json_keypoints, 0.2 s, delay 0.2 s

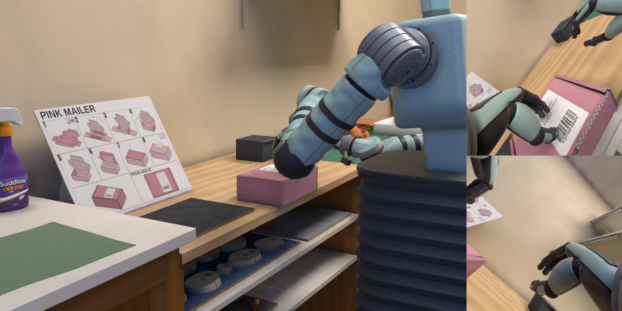R 469 -231 870, 88 5 -47, 47 -5 88, 20, tips 13 23 105, 18 55 105, 4 56 105. L 436 -45 854, 1 -1 -100, -98 21 -1, 28, tips 12 -19 104, 18 -60 106, 4 -59 105. Base. Camera -341 1462 1196, 52 -83 -19, -85 -53 0
{"right": {"points": [363.6, -236.7, 926.5, 459.7, -230.0, 852.1, 478.8, -232.1, 887.5], "thumb": [12.6, 22.6, 104.5], "index": [18.1, 55.4, 105.3], "middle": [3.7, 55.5, 105.0]}, "left": {"points": [434.2, -44.8, 974.0, 411.9, -40.3, 853.7, 459.1, -50.6, 854.3], "thumb": [12.3, -18.9, 104.0], "index": [17.8, -60.0, 105.8], "middle": [3.6, -59.4, 104.8]}, "base": [0.0, 0.0, 0.000]}

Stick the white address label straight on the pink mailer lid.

{"right": {"points": [362.6, -235.9, 927.1, 458.6, -229.3, 852.6, 477.9, -231.4, 888.5], "thumb": [12.5, 22.6, 104.6], "index": [18.0, 55.2, 105.6], "middle": [3.8, 56.1, 105.8]}, "left": {"points": [425.5, 56.7, 993.9, 412.2, 61.3, 872.2, 456.8, 42.7, 876.4], "thumb": [12.1, -18.7, 104.0], "index": [17.7, -60.0, 105.8], "middle": [3.6, -59.7, 105.2]}, "base": [0.0, -0.1, 0.000]}
